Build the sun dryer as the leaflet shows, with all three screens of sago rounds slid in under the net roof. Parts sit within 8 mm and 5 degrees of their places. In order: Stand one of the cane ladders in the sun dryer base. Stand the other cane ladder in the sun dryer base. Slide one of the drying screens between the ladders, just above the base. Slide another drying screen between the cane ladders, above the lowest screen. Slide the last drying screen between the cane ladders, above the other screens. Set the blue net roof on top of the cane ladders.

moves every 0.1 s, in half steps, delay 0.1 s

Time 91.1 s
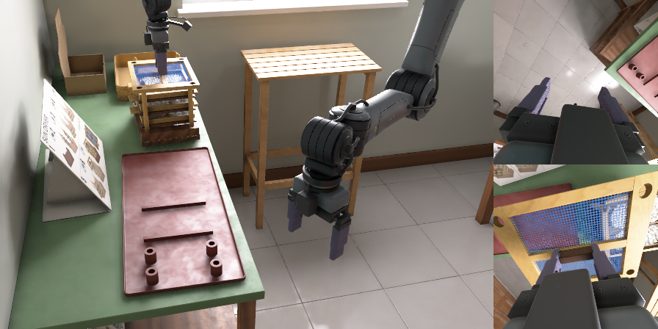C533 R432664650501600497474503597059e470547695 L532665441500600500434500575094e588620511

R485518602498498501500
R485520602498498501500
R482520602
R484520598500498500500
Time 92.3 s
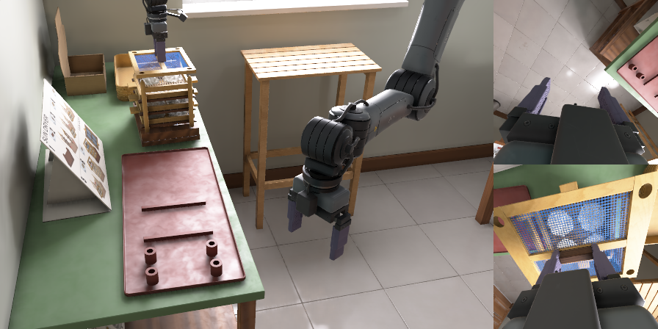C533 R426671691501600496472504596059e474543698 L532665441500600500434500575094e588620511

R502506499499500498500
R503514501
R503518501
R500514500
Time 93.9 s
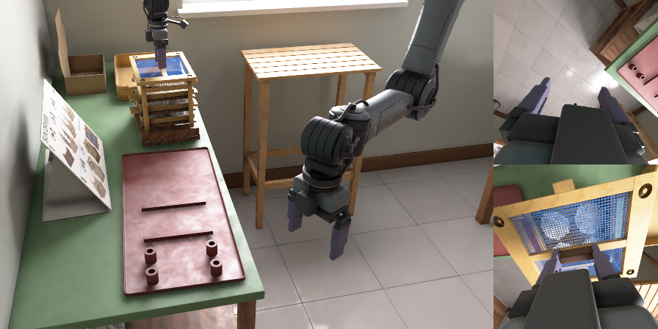C533 R426677692500600499472501596059e472547696 L532665441500600500434500575094e588620511

hold
R500504500503498501500
R499512498
R499516498
R500514500502500499525
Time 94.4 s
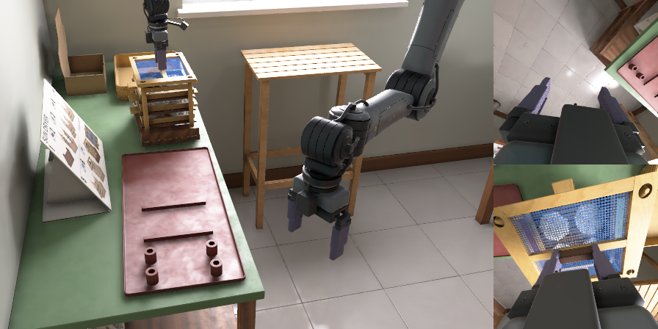C533 R425678692500600500471500596059e471548696 L532665441500600500434500575094e588620511

R500508500
hold
hold
hold
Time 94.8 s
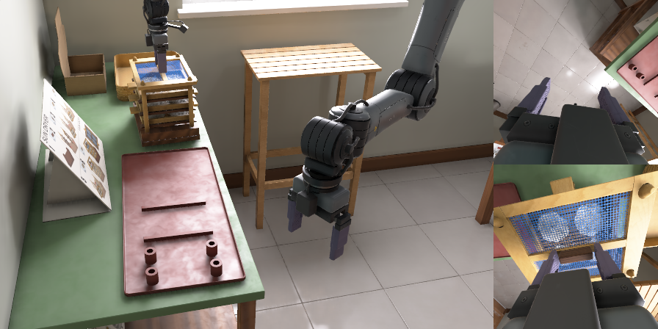C533 R425680692500600501472499596076e471550695 L532665441500600500434500575094e588620511

hold
hold
hold
R500490500
R500474500498500501500
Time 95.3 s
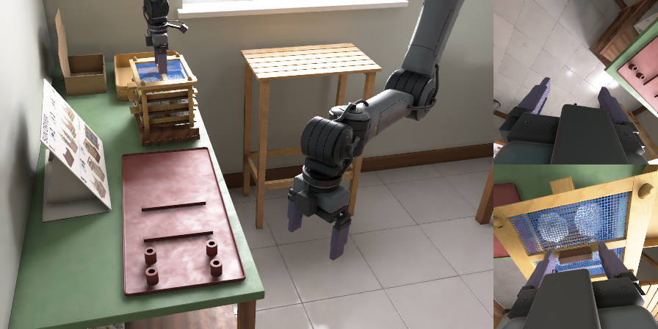C533 R426680692500600501471499596084e471550695 L532665441500600500434500575094e588620511

R500452500
R503434501e527460525
R521426505
R543430510
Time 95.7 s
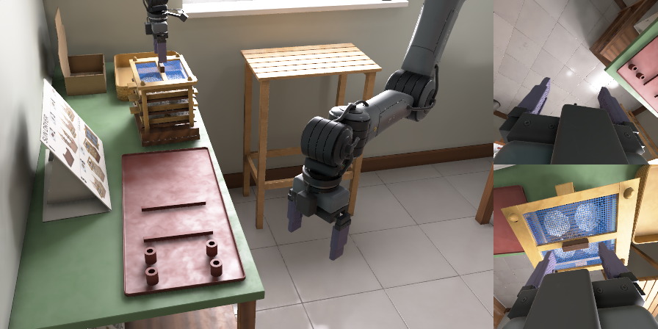C533 R427666692499600500471499596084e477540700 L532665441500600500434500575094e588621511

R561444515
R572458517497500499500
R574468517e551450521
R566470516e548458518
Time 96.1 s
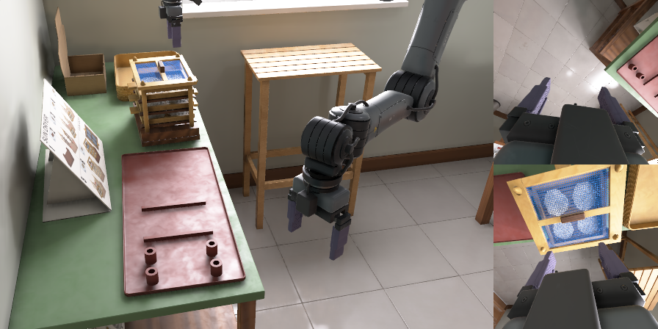C533 R442655696499600500471500596084e489527706 L532665441500600500434500575094e588621511

R548478511e537468511
R529488507
R514494503
hold
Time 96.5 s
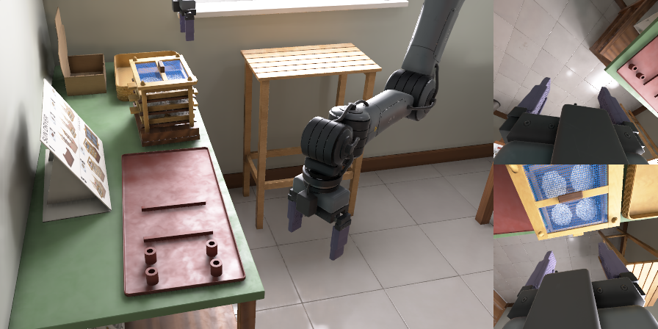C533 R450652697499600499471500596084e494522708 L532665441500600500434500575094e588621511

hold
hold
hold
hold
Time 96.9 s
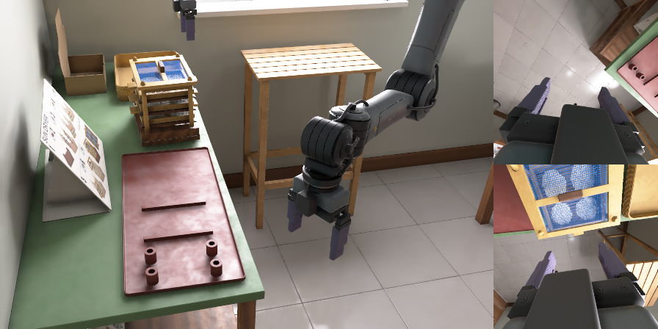C533 R450652697500600499471500596084e494522708 L532665441500600500434500575094e588621511

hold
hold
hold
hold
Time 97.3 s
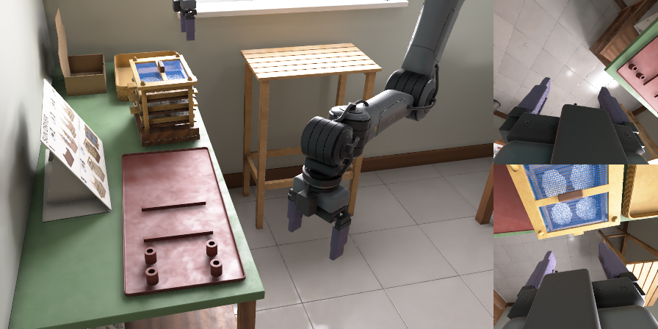C533 R450652697500600499471500596084e494522708 L532665441500600500434500575094e588621511

done
